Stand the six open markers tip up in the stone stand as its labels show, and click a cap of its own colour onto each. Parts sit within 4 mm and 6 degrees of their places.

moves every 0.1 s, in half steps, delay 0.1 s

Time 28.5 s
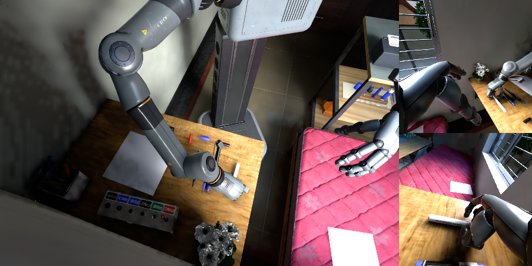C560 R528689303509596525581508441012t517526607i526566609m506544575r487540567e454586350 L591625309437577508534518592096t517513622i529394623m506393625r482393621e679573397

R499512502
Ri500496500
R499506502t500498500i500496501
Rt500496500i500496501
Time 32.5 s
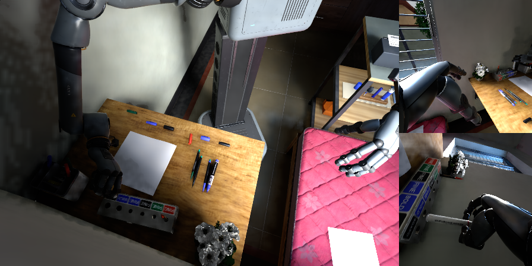C560 R427653285471537412586469459004t517529608i525556609m506544569r487541560e436564376 L590625309437577508534518592096t517513622i529394623m506393625r482393621e679573397

R480508490497498505500
R495502497
hold
R502500501500502500500
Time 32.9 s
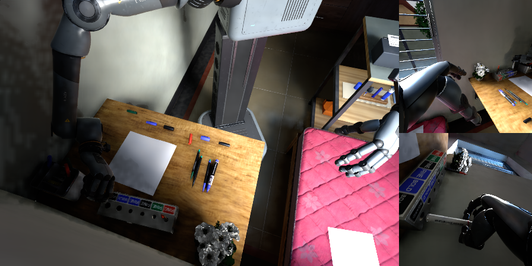C560 R424654282471533410588471461004t517529608i525556609m506544569r487541560e437569373 L590625309437577508534518592096t517513622i529394623m506393625r482393621e679573397

hold
hold
R501502498485500502500
R503506499473500502500
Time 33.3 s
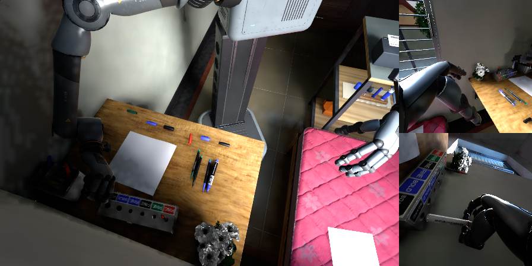C560 R424654282470532410587471461004t517529608i525556609m506544569r487541560e436569373 L590625309437577508534518592096t517513622i529394623m506393625r482393621e679573397

R503510499480500502500
R502512501
R500510500
R502510501
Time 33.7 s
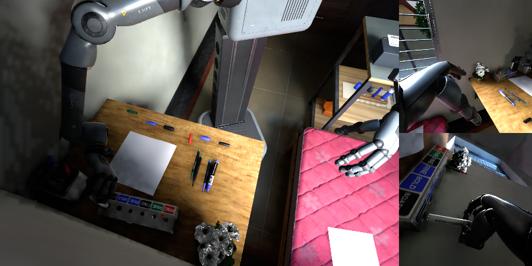C560 R424656282470521407588467465004t517529608i525556609m506544569r487541560e437576371 L590625309437577508534518592096t517513622i529394623m506393625r482393621e679573397

R502514501
R500518500
R500524500
R500528500
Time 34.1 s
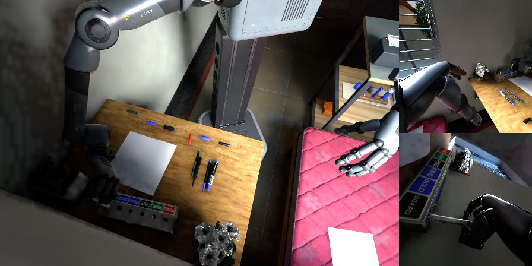C560 R424660282470521407588467465004t517529608i525556609m506544569r487541560e438579370 L590625309437577508534518592096t517513622i529394623m506393625r482393621e679573397

R500528500
R500522500
R500516500
R502512501
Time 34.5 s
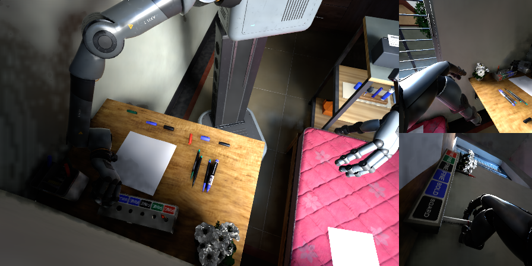C560 R424665282470521407588467465004t517529608i525556609m506544569r487541560e440585369 L590625309437577508534518592096t517513622i529394623m506393625r482393621e679573397

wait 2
R500500500
hold
Rt500502499i500497498
R500502500t500501500i500499500
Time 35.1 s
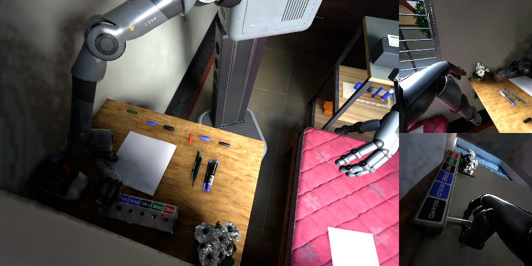C560 R424667282470521407588467465004t517529608i525556609m506544569r487541560e440586369 L590625309437577508534518592096t517513622i529394623m506393625r482393621e679573397

Rt500499500i500501500
R501502503t500498500i500501500
R503500507t500498500i500502500
R506496520t500497500i500503500e496482502
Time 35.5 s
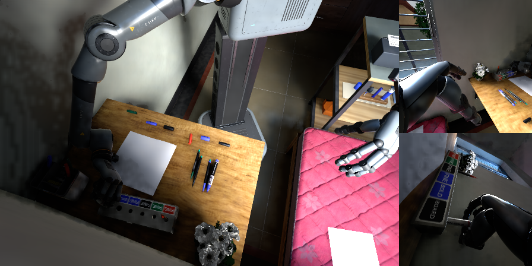C560 R424667283470521407588467465006t517528608i525557610m506544569r487541560e440587369 L590625309437577508534518592096t517513622i529394623m506393625r482393621e679573397

R514492535t501495500i501507500m500500501r500500501
R531490541506502502500t501498500i501507500m500500503r500499503
R551494539512504503500t500501500m500500505r500499505
R578500533518504502500t500503499
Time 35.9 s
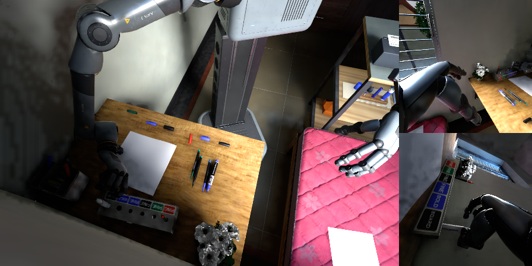C560 R429665290469524408587469462013t518524608i525564610m506544571r487541562e438581371 L590625309437577509534518592096t517513622i529394623m506393625r482393621e679573397

R598508529521506501500t500500499i501504499m500500503r500500503
R605512524522508499500t500493499i501509499
R606516523523508498500t500490502i501514502r500500501
R607516518523506493500t500485509i501516509
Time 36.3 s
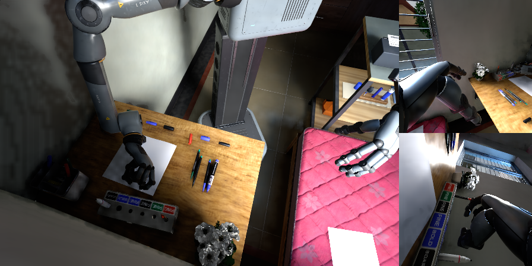C560 R450668297463538415585476453019t517522607i526571609m506544574r487540566e436571374 L590625309437577509534518592096t517513622i529394623m506393625r482393621e679573397

R605514517524506489500t500484514i501514515e505496489 Le500502500
R605512517526508486500t500488513
R604512516528508482500
R595508515530504479500t500498503i500502502
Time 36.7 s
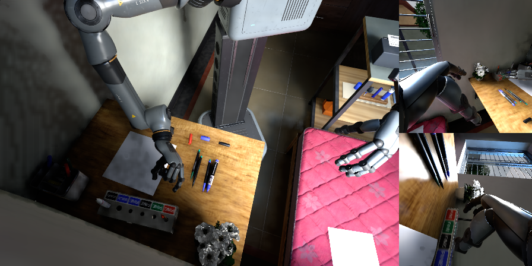C560 R473672301462556426580479444045t517505622i527588624m506544574r487540566e437570372 L590625309437577508534518592096t517513622i529394623m506393625r482393621e679573397

R587504512530502479500
R573500511530502479500t500499500
R566500508531500477500
R555498506531498477500t500499500
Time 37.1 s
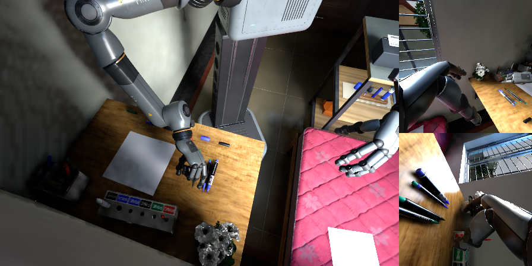C560 R492673305471577443576481437047t517504623i527590625m506544574r487540566e437570371 L590625309437577508534518592096t517513622i529394623m506393625r482393621e679573397

R551496506531496477500t500499500e505484492
R546496506532494480500
R540496504532494480500
R536498504533494481500
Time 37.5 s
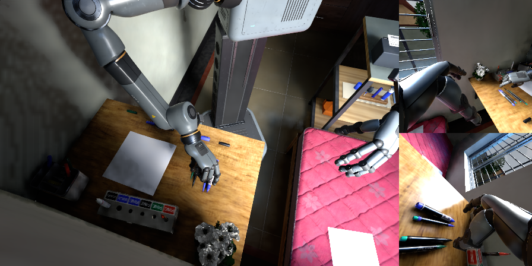C560 R503673307486592463575485436047t517503623i527590625m506544574r487540566e438568369 L590625309437577509534518592096t517513622i529394623m506393625r482393621e679574397

R532498501532494483500
R532498501532492483500
R529500502532492483500
R525502502534492484500
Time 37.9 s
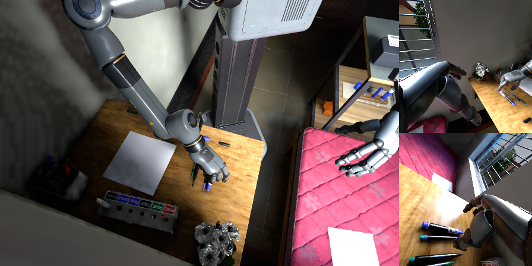C560 R511673309500599486577491437048t517503623i527590625m506544574r487540566e439568367 L590625309437577508534518592096t517513622i529394623m506393625r482393621e679573397

R523504501534492484500
R522506499534492484500
R519510500533492485500
R514518500524492489500
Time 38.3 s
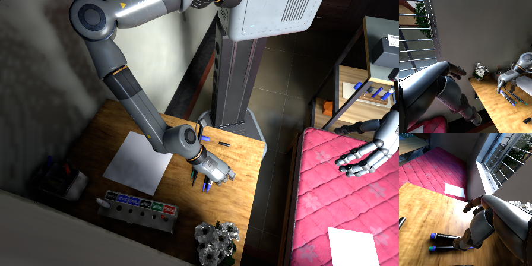C560 R516675310511599513580499440048t517503623i527590625m506544574r487540566e440575366 L590625309437577508534518592096t517513622i529394623m506393625r482393621e679573397

R510522499513496494500
R504514500507498497500
R502504501
hold
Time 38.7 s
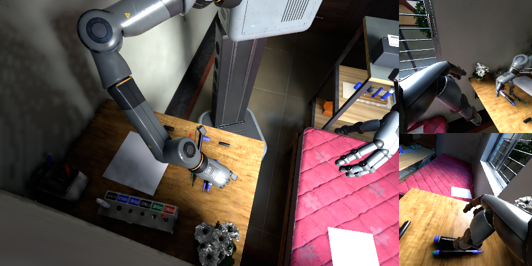C560 R518678310515596523582501443048t517503623i527590625m506544574r487540566e443580363 L590625309437577508534518592096t517513622i529394623m506393625r482393621e679573397

hold
hold
R497520493
R495536490
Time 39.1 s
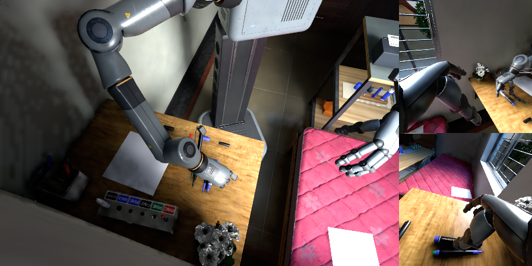C560 R518678310515596523582501443048t517503623i527590625m506544574r487540566e443580363 L590625309437577508534518592096t517513622i529394623m506393625r482393621e679573397

R495534492
R498524496
R500516500
R502510501
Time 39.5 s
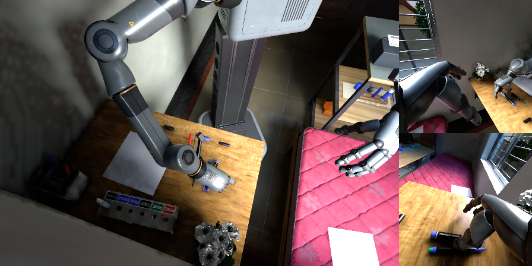C560 R517685308515596523582501443048t517503623i527590625m506544574r487540566e444586362 L590625309437577508534518592096t517513622i529394623m506393625r482393621e679573397

R508502498
R515494495
R518492495
R518492495
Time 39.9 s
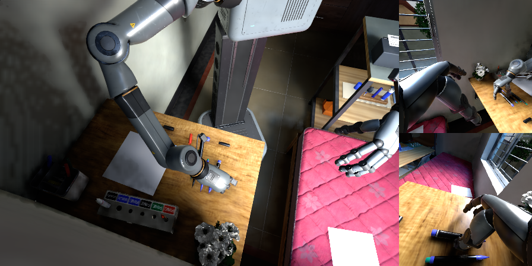C560 R519685308515596523582501443048t517503623i527590625m506544574r487540566e445587361 L590625309437577508534518592096t517513622i529394623m506393625r482393621e679573397

R512488496
R503484499
R491490504
R485498505
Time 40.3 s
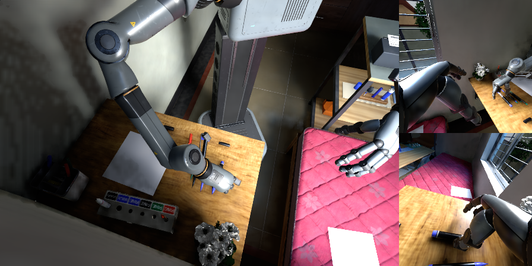C560 R521683307515596523582501443048t517503623i527590625m506544574r487540566e446585359 L591625309437577508534518592096t517513622i529394623m506393625r482393621e679573397

R486510503
R491518504
R496520502
R500516500
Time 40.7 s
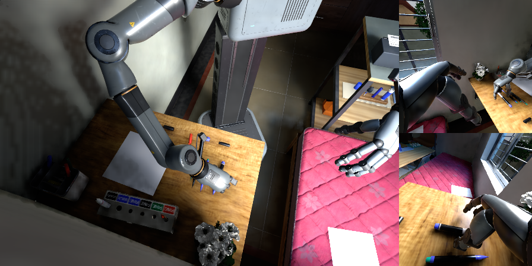C560 R519685308515596523582501443048t517503623i527590625m506544574r487540566e445586361 L590625309437577508534518592096t517513622i529394623m506393625r482393621e679573397

R506508499
R511502498
R512502496
R513502494
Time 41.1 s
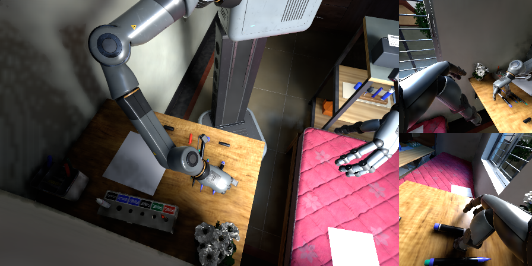C560 R520687308515596523582501443049t517502623i527590625m506544574r487540566e446588360 L590625309437577508534518592096t517513622i529394623m506393625r482393621e679573397

R513500494
R512500496t500502501
R512500496
R512500496
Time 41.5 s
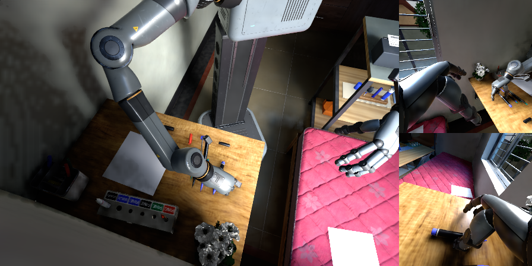C560 R523687307515596523582501443049t517501624i527590625m506544574r487540566e447588358 L590625309437577508534518592096t517513622i529394623m506393625r482393621e679573397

R512502496t499503500
R512500496t500502500i500497497
R508488498t500505496i500492489
R503476499500500500500t500509489i499489485
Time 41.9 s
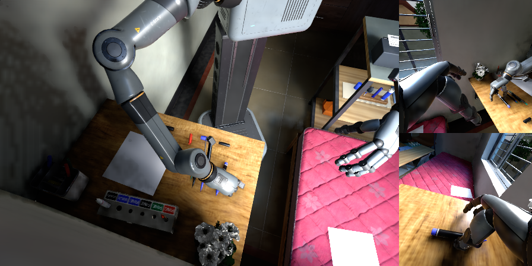C560 R525686306515596523582501443046t517503624i527587623m506544574r487540566e449588357 L590625309437577508534518592096t517513622i529394623m506393625r482393621e679573397

R488476497501500503500t500511484i499490487
R474480496503500507500t500510488i499490494
R470484495504500509500t500510493i499490498
R471486493502500508500t500510498i499495500
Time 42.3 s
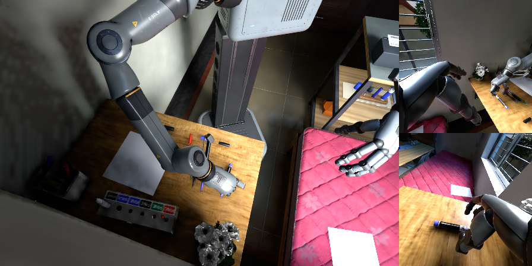C560 R522682305511596524582505443026t517516609i526573609m506544574r487540566e448583356 L590625309437577508534518592096t517513622i529394623m506393625r482393621e679573397

R483492497t500505499i499495500
R494498498t500502500
R498500499502500501500
Rt500502500
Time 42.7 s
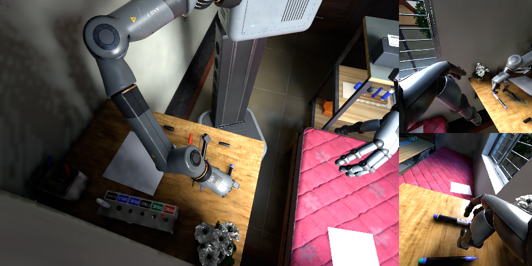C560 R518680304509597525582507443016t517523608i526567609m506544574r487540566e447580356 L590625309437577508534518592096t517513622i529394623m506393625r482393621e679573397

Rt500504500
Rt500501499i500498499
Rt501504498i500494497m500500498r500500498
Rt500500499i500499500m500500501r500500501
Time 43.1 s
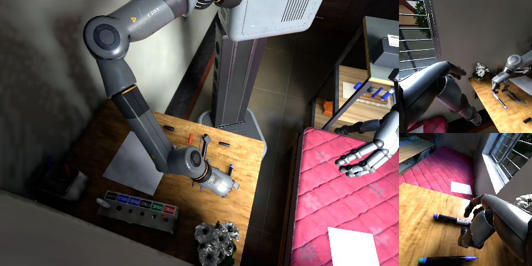C560 R518681304508596525582508443013t517525607i526565609m506544574r487540566e447580356 L590625309437577508534518592096t517513622i529394623m506393625r482393621e679573397

Rt500504499i500498499m500500499r500500499
Rt499500501i500504502m500500501r500500501
Rt500500501
Rm500500501
hold
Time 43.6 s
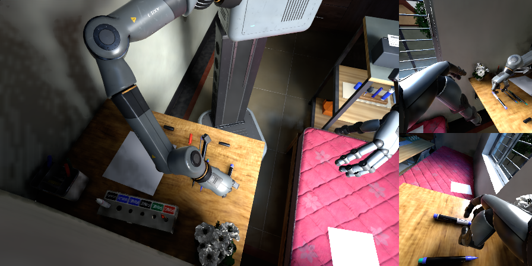C560 R518680304508596525582508443011t517527607i526565609m506544574r487540566e447580356 L590625309437577508534518592096t517513622i529394623m506393625r482393621e679573397

hold
R515512491500502500500
R528524482
R521532485
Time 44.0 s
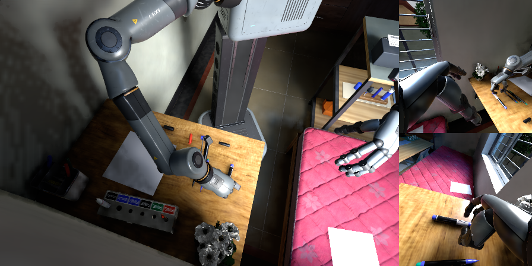C560 R521682303509596525581508442012t517527607i526566609m506544575r487540566e448581355 L590625309437577508534518592096t517513622i529394623m506393625r482393621e679573397

R506534494
R500532500
R499526502t500503500i500497500
R499520502t500505500i500495500
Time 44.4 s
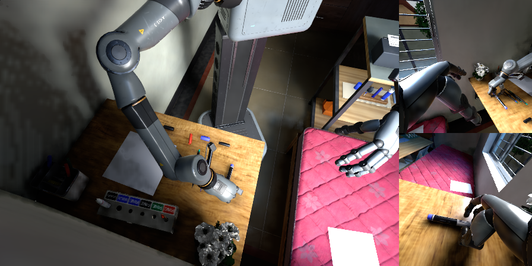C560 R522689302509596525581508442012t517527607i526566609m506544575r487540566e452587353 L590625309437577508534518592096t517513622i529394623m506393625r482393621e679573397

R500512500i500495500
Ri500495500
R499506502i500495500
Rt500501500i500495500
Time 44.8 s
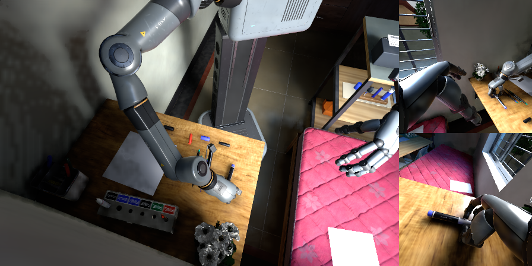C560 R523691302509596525581507442004t518531608i525560609m506543575r487540566e452589353 L591625309437577508534518592096t517513622i529394623m506393625r482393621e679573397

Rt500497500i500500501
Rt500500499i500499499m500500499r500500499
Rt500502499i500498499m500500497r500500497
Ri500498499
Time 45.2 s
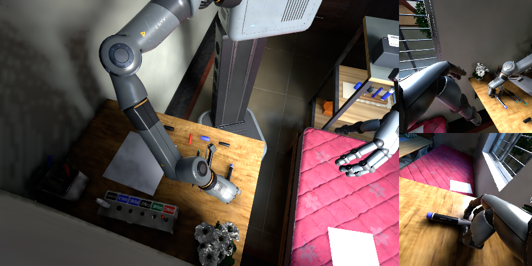C560 R523691301509596525581507442004t517530607i525558608m506544574r487540566e452589353 L591625309437577508534518592096t517513622i529394623m506393625r482393621e679574397

R496498502t500503499i499497499m500500497r500500497
R498488503m500500497r500500497
R500478500t501503499i500496499m500500497
R500472500497502501500t501502500i500498500m500500497r500500497
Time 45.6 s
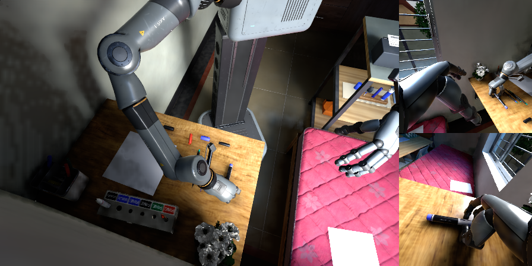C560 R522690302509596525581508442003t517531607i525557608m506544570r487540562e452588353 L590625309437577509534518592096t517513622i529394623m506393625r482393621e679574397

R494464501493502500500r500501498
R489460502486502503500r500501499
R480460502476506504500r500501501
R470464502469508504500m500500501
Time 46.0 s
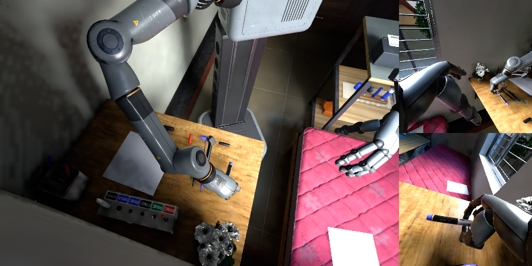C560 R521682301508598516580504440003t517531607i525557609m506544568r487541560e449582355 L590625309437577509534518592096t517513622i529394623m506393625r482393621e679573397

R463466503468508506500
R458468502468510506500
R451472499468510506500
R443472500468512506500
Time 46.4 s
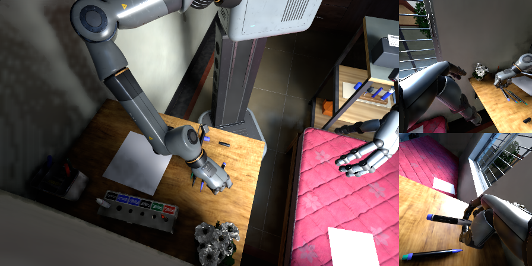C560 R512674301504600491575491435003t517531607i525557609m506544568r487542561e441574364 L590625309437577509534518592096t517513622i529394623m506393625r482393621e679574397

R431472497470514507500
R422470493471516508500t500503499i499496498
R414470490475518510500t500504499m500500499r500500499e484472547
R409470487478518512500e491458532
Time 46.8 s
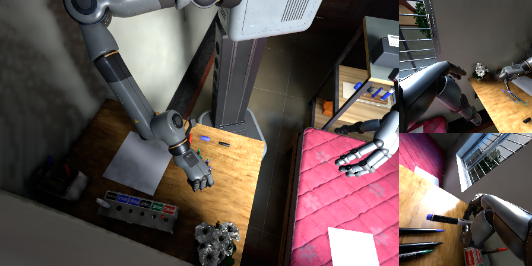C560 R496667299497595469569480430003t517531607i525557609m506544568r487542561e434573379 L590625309437577509534518592096t517513622i529394623m506393625r482393621e679574397

R407470482481516514500t501505499i500496498m500501498r500500498e496450521
R408474484484514518500m500501498
R406472483482512522500r500501498
R408476484481510523500t501503499
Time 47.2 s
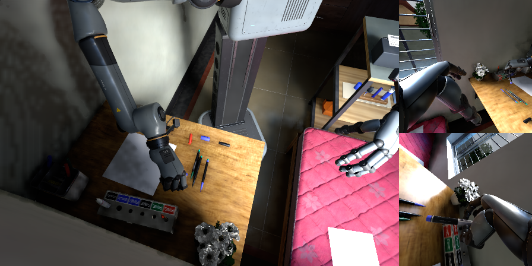C560 R476661294482588457563477426002t517532608i525557609m506545566r487542559e433563384 L591625309437577508534518592096t517513622i529394623m506393625r482393621e679573397

R415476481478506524500t501502499i500497499r500500501
R424482485477504526500m500499501
R431486485474504526500m500499502r500499502
R438488486473502523500
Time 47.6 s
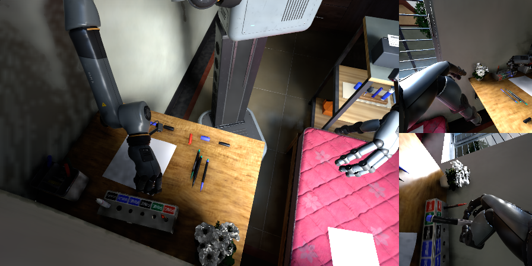C560 R457655290465574443564475428003t517531608i525557609m506544566r487542559e433558386 L590625309437577508534518592096t517513622i529394623m506393625r482393621e679573397

R444492488473500523500
R446494487473500523500
R450496485472500522500
R455498486472500522500
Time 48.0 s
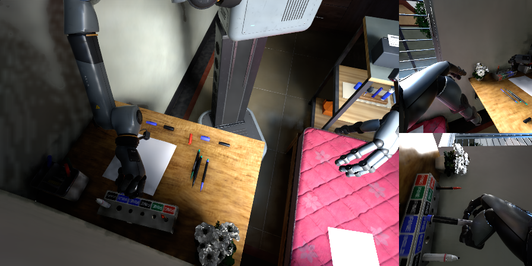C560 R444653286454554430569472433003t517531608i525557609m506544568r487541560e433561386 L590625309437577508534518592096t517513622i529394623m506393625r482393621e679573397

R457502485472500522500
R461506483473498521500
R470512483479498515500
R479514484487500509500
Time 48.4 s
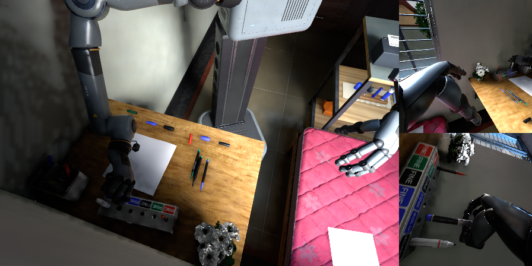C560 R435653282448531420574469440003t517531608i525557609m506544568r487541560e432572386 L590625309437577508534518592096t517513622i529394623m506393625r482393621e679573397

R490510489
hold
hold
hold
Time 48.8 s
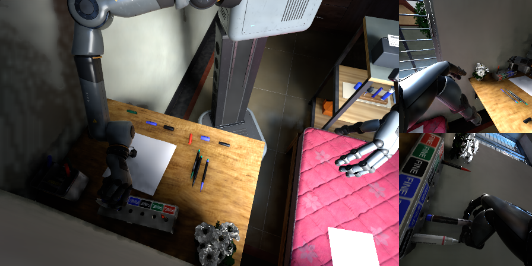C560 R433655280447526419574469441003t517531608i525557609m506544568r487541560e432577385 L590625309437577508534518592096t517513622i529394623m506393625r482393621e679573397

hold
hold
R500504500
R499506502503500499500
R501510503
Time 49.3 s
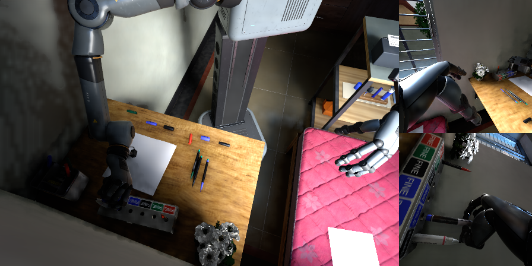C560 R433655280447527419574469441003t517531608i525557609m506544568r487541560e432578385 L590625309437577508534518592096t517513622i529394623m506393625r482393621e679573397

R502512501501500498500
R500514500
R500516500
R500524500
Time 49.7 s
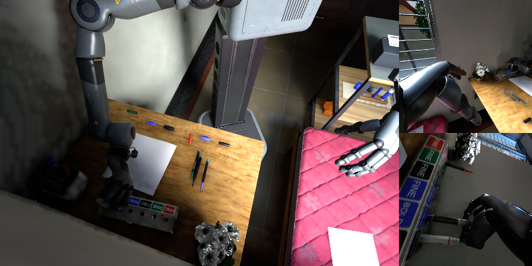C560 R433658280447528420574469440003t517531608i525557609m506544568r487541560e433579385 L590625309437577508534518592096t517513622i529394623m506393625r482393621e679573397

R500528500
R500528500
R502524501
R502516501
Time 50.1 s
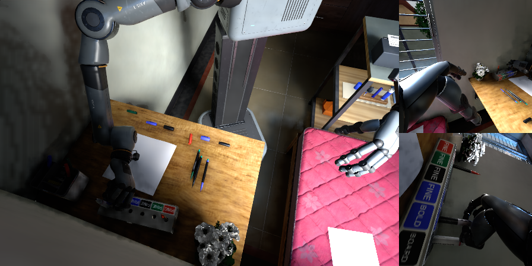C560 R433664280447528420574469441003t517531608i525557609m506544568r487541560e433585384 L590625309437577508534518592096t517513622i529394623m506393625r482393621e679573397

R500510500
hold
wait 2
R500502500t501501500i500498499
Rt501500500i500499500
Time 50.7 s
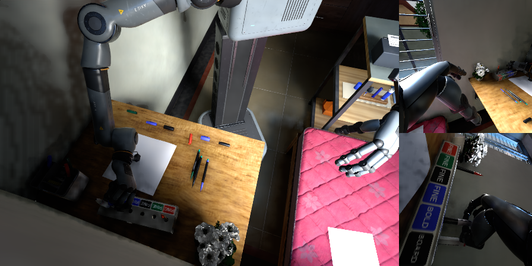C560 R433666280447528420574469441003t517531608i525557609m506544568r487541560e434587384 L590625309437577508534518592096t517513622i529394623m506393625r482393621e679573397

R501502503t500499500i500501500
R503500507t500498500i500502500
R512496519t500498500i500503500
R521492530t500497500i500503500
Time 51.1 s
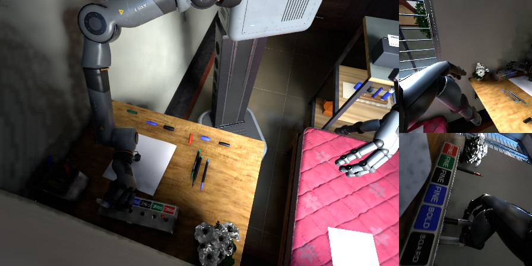C560 R434666281447528420574469440005t517530608i525558609m506544568r487541560e434587384 L590625309437577508534518592096t517513622i529394623m506393625r482393621e679573397

R526486533507502497500t500497500i500506500m500500503r500499502
R529486533515504495500t500499500m500500505r500499504
R532488532524506492500m500500505r500499505
R538490534529508488500t500502500i500500499m500500504r500500504
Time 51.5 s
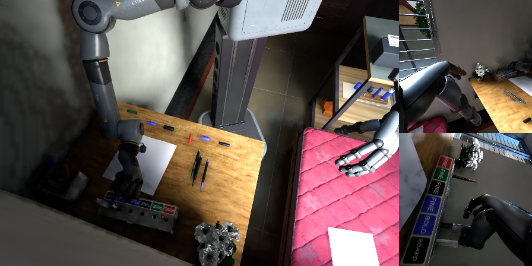C560 R439664288447534422573471438010t517527608i525564609m506543570r487540562e432580387 L590625309437577508534518592096t517513622i529394623m506393625r482393621e679573397

R542492534530506486500
R542496531530504486500i500499500
R542498531533502485500r500500501
R544498528531500484500
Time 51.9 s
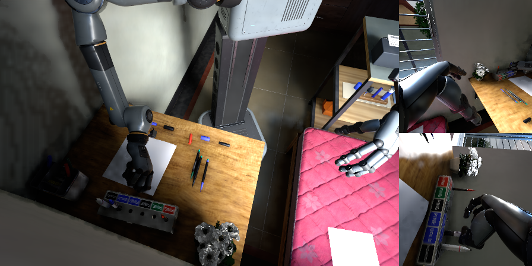C560 R448663296448555435567480429009t517528608i525564609m506543574r487540566e432568388 L590625309437577509534518592096t517513622i529394623m506393625r482393621e679573397

R543500525531498484500
R543502522532496483500
R543502518531492482500
R544502516530490483500
